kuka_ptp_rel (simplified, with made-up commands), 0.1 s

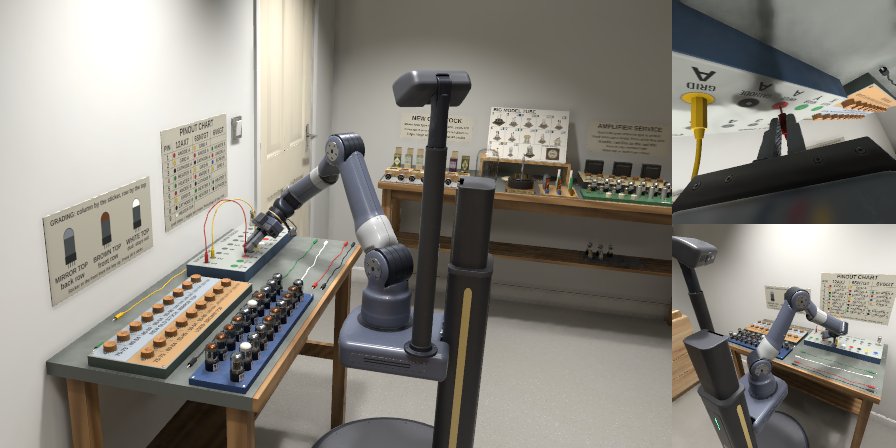R joints 38 41 82 56 67 -115, 551 -168 78, 50 58 -64, -75 66 0, 10. Torso joints 378. Base. Camera -168 1675 767, 21 -93 -29, -97 -23 3

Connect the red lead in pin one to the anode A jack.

PTP_REL {A1 -0.02, A2 0.27, A3 0.03, A4 0.11, A5 -0.18, A6 -0.26}
GRIP(0.0)
